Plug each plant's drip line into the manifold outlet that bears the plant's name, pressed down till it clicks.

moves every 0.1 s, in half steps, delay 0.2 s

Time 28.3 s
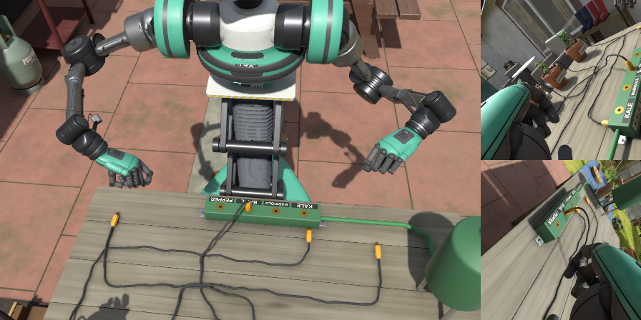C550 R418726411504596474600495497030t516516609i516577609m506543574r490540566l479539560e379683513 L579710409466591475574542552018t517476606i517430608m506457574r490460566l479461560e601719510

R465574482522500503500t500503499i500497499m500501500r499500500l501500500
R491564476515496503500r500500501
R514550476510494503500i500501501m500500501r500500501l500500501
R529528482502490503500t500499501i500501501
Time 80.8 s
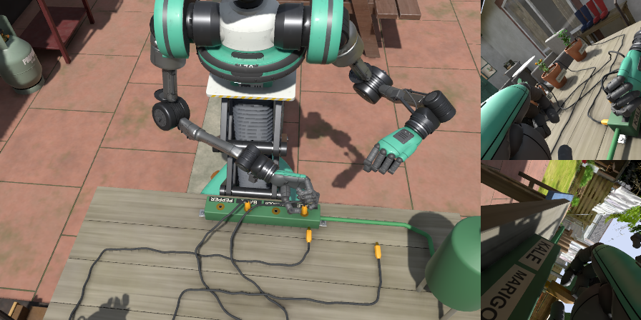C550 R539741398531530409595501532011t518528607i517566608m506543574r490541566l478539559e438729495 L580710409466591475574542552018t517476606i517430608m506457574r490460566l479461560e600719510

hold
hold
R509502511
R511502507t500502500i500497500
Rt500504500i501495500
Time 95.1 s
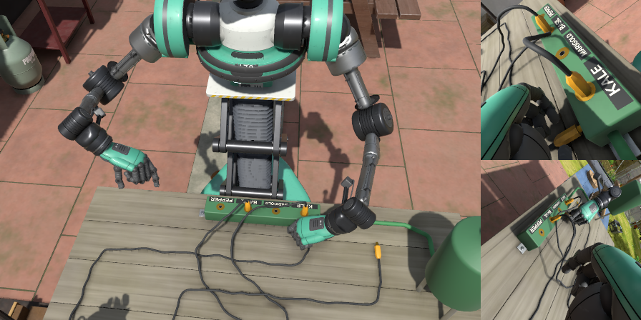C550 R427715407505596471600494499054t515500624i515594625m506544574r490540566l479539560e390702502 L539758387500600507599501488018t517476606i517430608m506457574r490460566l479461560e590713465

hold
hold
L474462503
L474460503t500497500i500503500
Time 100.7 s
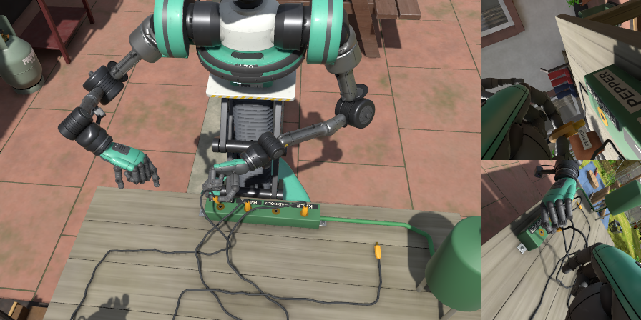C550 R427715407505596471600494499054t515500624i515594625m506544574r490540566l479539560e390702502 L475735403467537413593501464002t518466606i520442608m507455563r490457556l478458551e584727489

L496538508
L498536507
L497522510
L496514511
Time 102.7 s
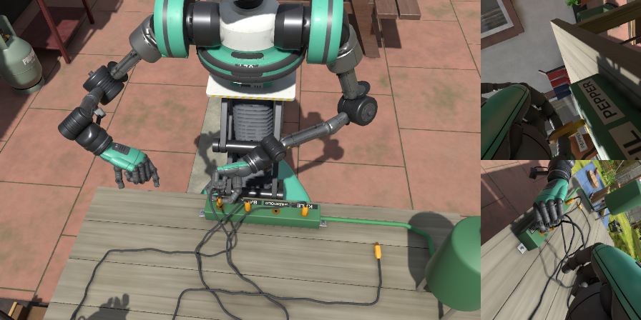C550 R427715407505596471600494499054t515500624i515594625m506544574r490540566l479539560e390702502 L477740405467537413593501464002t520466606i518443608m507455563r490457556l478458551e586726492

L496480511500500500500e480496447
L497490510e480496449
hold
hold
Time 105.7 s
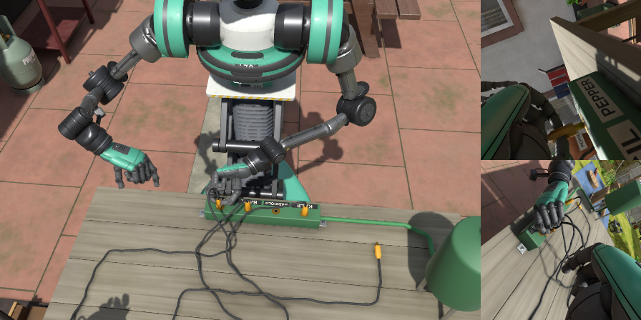C550 R427715407505596471600494499054t515500624i515594625m506544574r490540566l479539560e390702502 L477741404467536413594501465002t517466606i518442608m507455563r490457556l478458551e586726491

hold
hold
L497508512
L497502512
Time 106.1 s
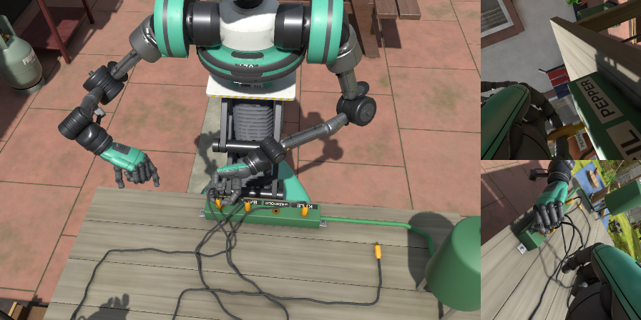C550 R427715407505596471600494499054t515500624i515594625m506544574r490540566l479539560e390702501 L477741404467536413594501465002t517466606i518442608m507455563r490457556l478458551e586727492

L497492512
L497482512
L497476510
L496480508
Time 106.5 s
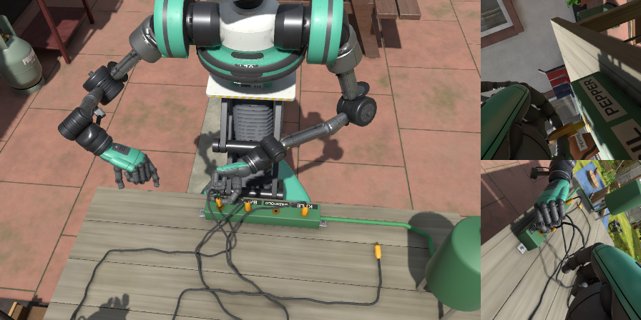C550 R427715407505596471600494499054t515500624i515594625m506544574r490540566l479539560e390702501 L477739405467537413594501465002t518466606i518443608m507455563r490457556l478458551e586727491

L496490508
hold
hold
hold
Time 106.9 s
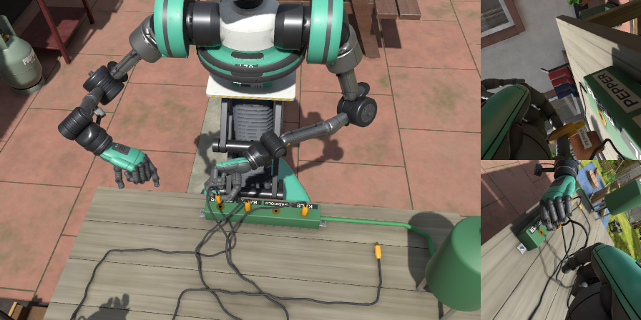C550 R427715407505596471600494499054t515500624i515594625m506544574r490540566l479539560e390702501 L477735404467537413593501465002t518466606i518443608m507455563r490457556l478458551e586726490

L495524509
L491540507
L492536509
L495522509
L496512511
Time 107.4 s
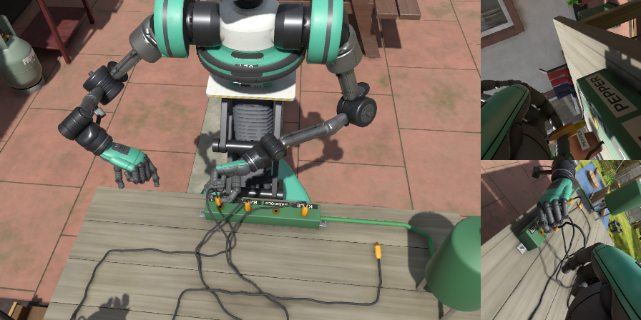C550 R427715407505596471600495499054t515500624i515594625m506544574r490540566l479539560e390702502 L476739404467537413594501465002t518466606i518443608m507455563r490457556l478458551e585726490

L497512512
L497512515e486494450
L497514515e487494452
L497514515e490492449
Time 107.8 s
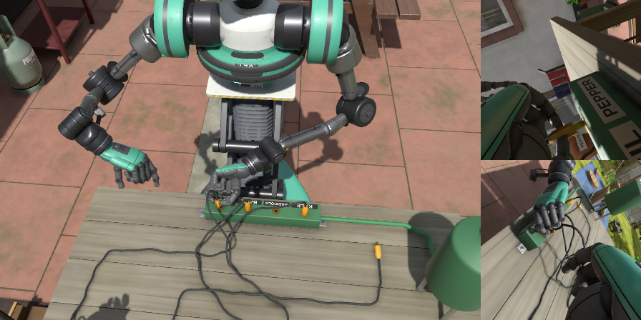C550 R427715407505596471600495499054t515500624i515594625m506544574r490540566l479539560e390702502 L476741404467537413594501465002t518466606i518442608m507455563r490457556l478458551e585727491

L498516514e490492446
L498516514
hold
L497516512
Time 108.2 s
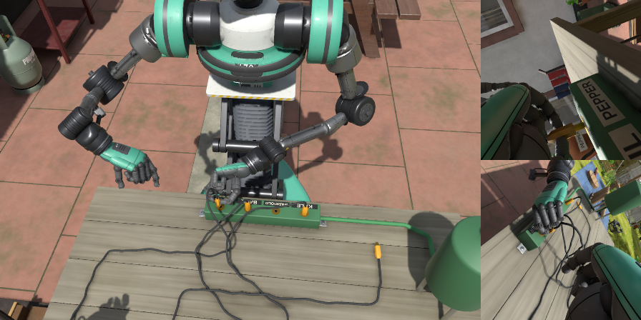C550 R427715407505596471600495499054t515500624i515594625m506544574r490540566l479539560e390702502 L476741405467536413594501465002t517466606i518442608m507455563r490457556l478458551e585727492

hold
hold
L499510511
L499504511
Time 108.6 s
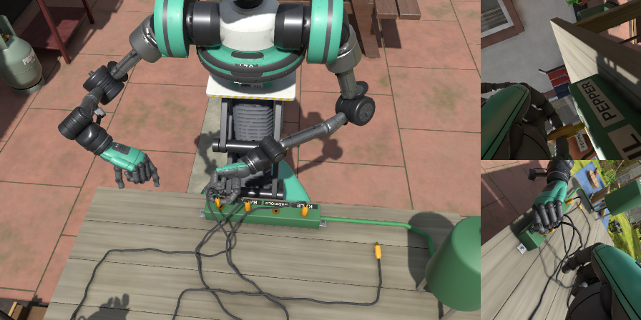C550 R427715407505596471600494499054t515500624i515594625m506544574r490540566l479539560e390702501 L476741405467536413594501465002t517466606i518442608m507455563r490457556l478458551e585727492

L499494511
L497484510
L496476511
L496480511
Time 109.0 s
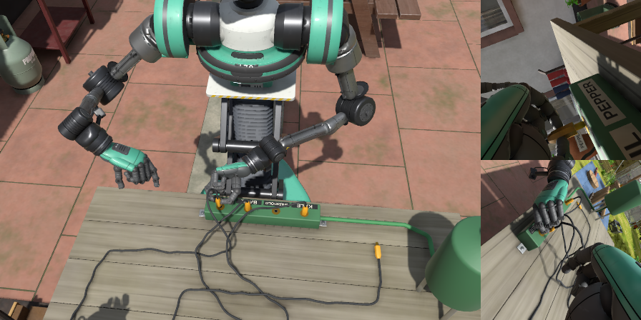C550 R427715407505596471600494499054t515500624i515594625m506544574r490540566l479539560e390702501 L476740405467537413594501465002t518467606i518443608m507455563r490457556l478458551e585727492

L496490511
hold
hold
hold
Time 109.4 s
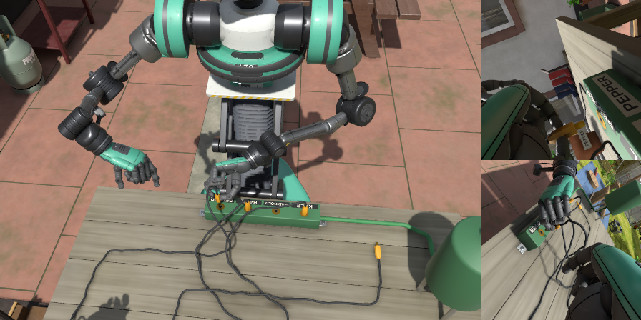C550 R427715407505596471600494499054t515500624i515594625m506544574r490540566l479539560e390702502 L476735405467537413594501465002t518467606i518443608m507455563r490457556l478458551e585727491

hold
L499522506
L501538504
L501534507
L497520510
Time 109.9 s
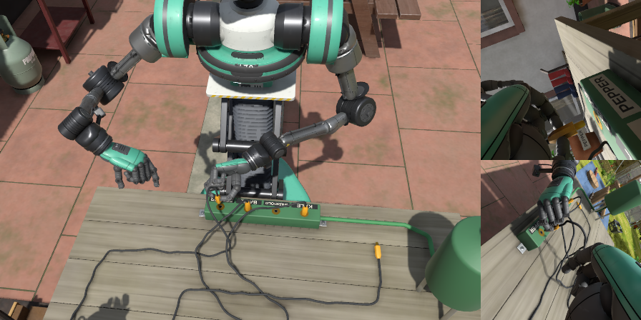C550 R427715407505596471600494499054t515500624i515594625m506544574r490540566l479539560e390702502 L477738405467537413593501464002t518467606i518443608m507455563r490457556l478458551e585727491

L496514511
L496510511
L498510514
L498510517
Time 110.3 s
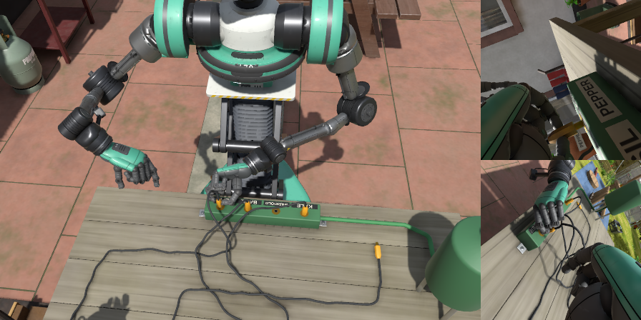C550 R427715407505596471600494499054t515500624i515594625m506544574r490540566l479539560e390702502 L477741404467537413594501465002t518467606i518443608m507455563r490457556l478458551e586726492

L498510517
L497510515
L497512512
L497512512
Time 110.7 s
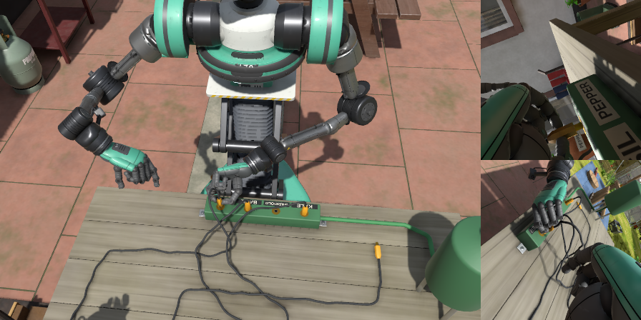C550 R427715407505596471600494499054t515500624i515594625m506544574r490540566l479539560e390702502 L477742405467537413594501465002t518466606i518442608m507455563r490457556l478458551e586726492

hold
hold
hold
L499514511t504477487i506523481
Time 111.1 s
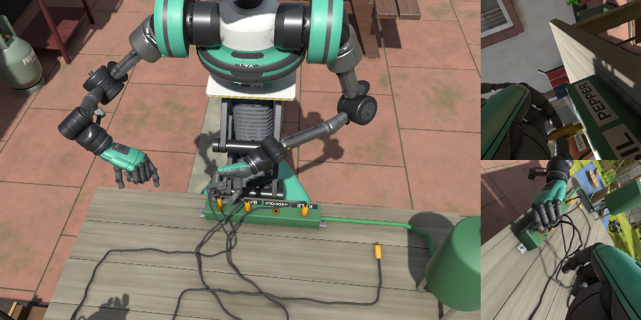C550 R427715407505596471600494499054t515500624i515594625m506544574r490540566l479539560e390702501 L477742405467537413594501465002t517466606i518442608m507455563r490457556l478458551e586726493

L502518512t504473482i507526476
L503524510t504472481i507528475
L503524510t504472481
L503528510t505473482
L502530512
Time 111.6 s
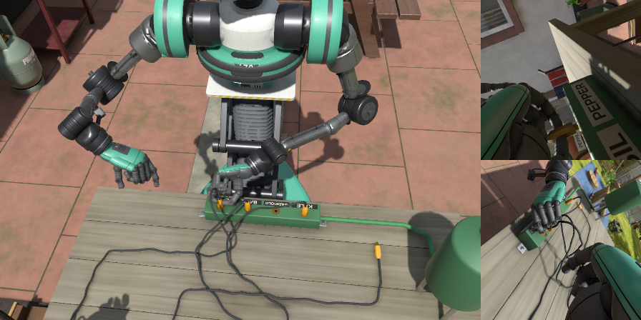C550 R427715407505596471600494499054t515500624i515594625m506544574r490540566l479539560e390702502 L478743405467536413594501465002t517465606i518441608m507455563r490457556l478458551e587726492

L502532512
L504534512t505474480i507529477
L506528511
L507528509
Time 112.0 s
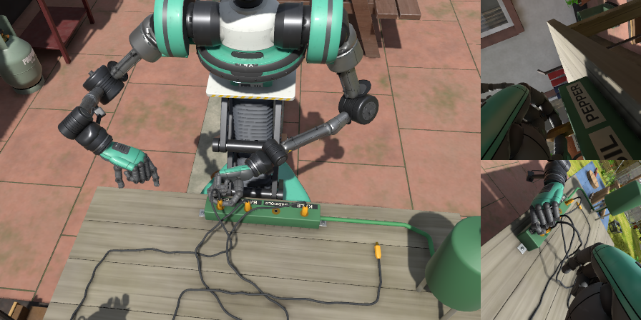C550 R427715407505596471600494499054t515500624i515594625m506544574r490540566l479539560e390702502 L478744405467536413594502465001t516464606i518440608m507455563r490457556l478458551e587726492

hold
L503526510
hold
L503526510
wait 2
L497516512
L494508515
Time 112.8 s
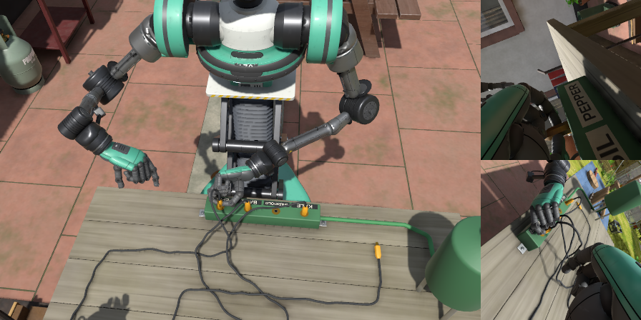C550 R427714407505596471600494499054t515500624i515594625m506544574r490540566l479539560e390702502 L478745405467536413594502465000t515462605i518438608m507455563r490457556l478458551e588726492

L491502515
L490498516
L491496517
L492498516
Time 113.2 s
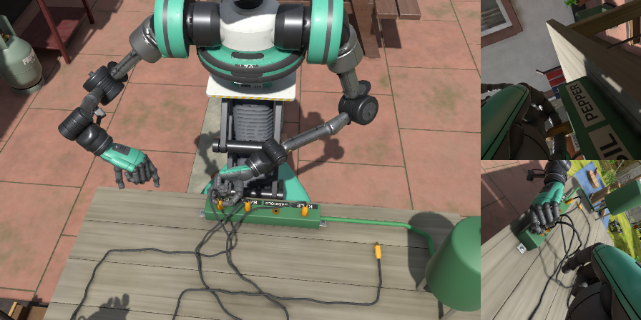C550 R428715407505596471600495499054t515500624i515594625m506544574r490540566l479539560e390702501 L478745405467537413594501465000t516462605i518439608m507455563r490457556l478458551e587726493

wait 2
L492500516t505475482
L492502516t504482487i505523485m500500502r500501502l500501501
Lt502497496i502508495m500501507r500502506l501501503
Lt501502500i500500499m500501507r500501506l501502507
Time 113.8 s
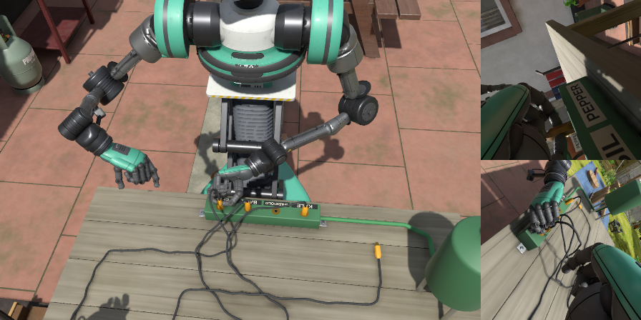C550 R428715407505596471600495499054t515500624i515594625m506544574r490540566l479539560e390702501 L478744405467537413594500465001t517463606i518440608m507455563r490457556l478458551e587726492

L497502525t501508501i499492500m500500506r500502507l501501505e486496457
L500498536t499513499i497486499m500500506r500501505
L505496547t499520501i498482499r500501503l500500502
L508494555t498518507i498483507
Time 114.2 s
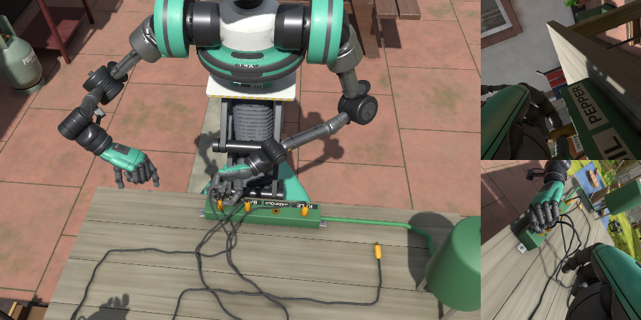C550 R427715407505596471600495499054t515500624i515594625m506544574r490540566l479539560e390702502 L478744406467537413593501464005t517468606i518438608m507456570r490459563l479461556e587726494

L508496552t498515513i498485515r500500501l500500502
L507498543t499513515i500488515
L501502527t502509511
Lt501506505i500495503
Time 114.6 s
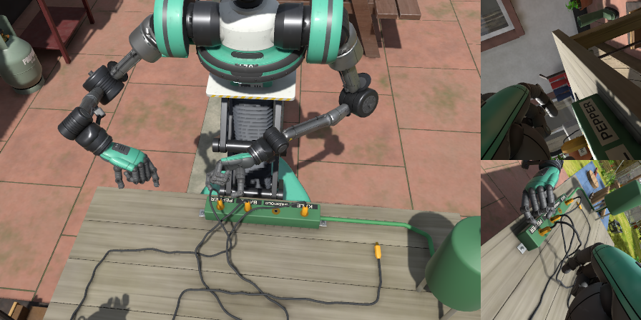C550 R427715407505596471600494499054t515500624i515594625m506544574r490540566l479539560e390702502 L480742415467537413593501464039t516490614i515415617m507456575r490460566l478461559e589726502

Lt500503501
hold
Lt499501500
L499502511
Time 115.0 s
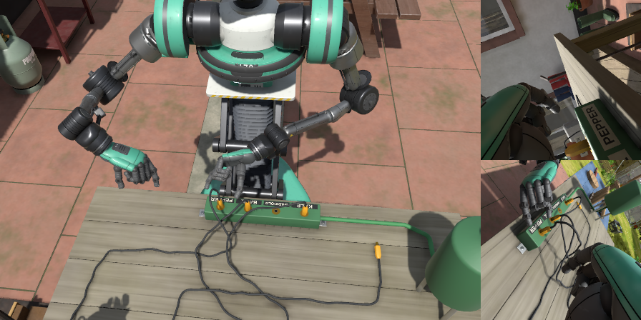C550 R427715407505596471600494499054t515500624i515594625m506544574r490540566l479539560e390702502 L480742418467537413593501464054t516500625i515406625m507456575r490460566l478461559e590726504

L502486509503500500500
L504466505509498498500
L517442492515496493500
L532424479521492491500e478502405
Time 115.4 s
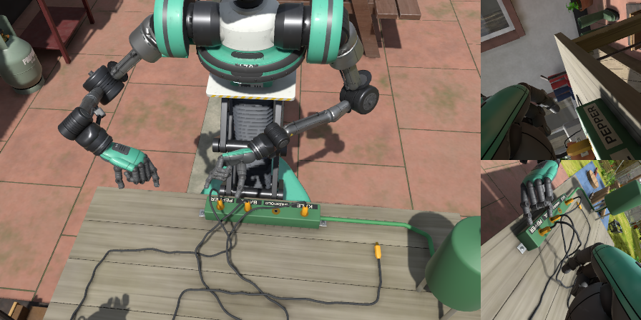C550 R427715407505596471600494499054t515500624i515594625m506544574r490540566l479539560e390702502 L480740418467538414594501465055t515501625i515405625m507456575r490460566l478461559e590726504

L553432470526488487500e484494397
L572450465526486484500e496484396
L588468463526486484500e511474404
L598482465527486486500e515472419
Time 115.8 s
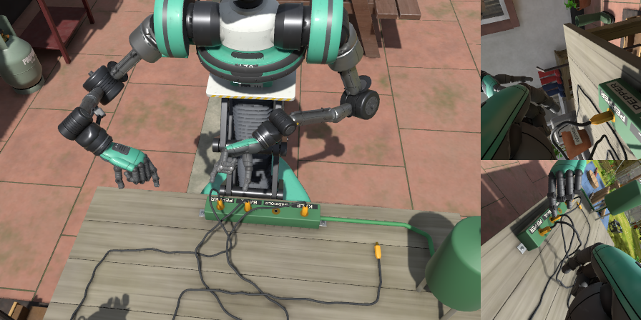C550 R427715407505596471600494499054t515500624i515594625m506544574r490540566l479539560e390702502 L488726413474552419595500470055t515501625i515405625m507456575r490460566l478461559e590725496

L603490469526484487500
L605496475526484487500
L609500479524486488500e515472452
L610502481524486491500e509478457
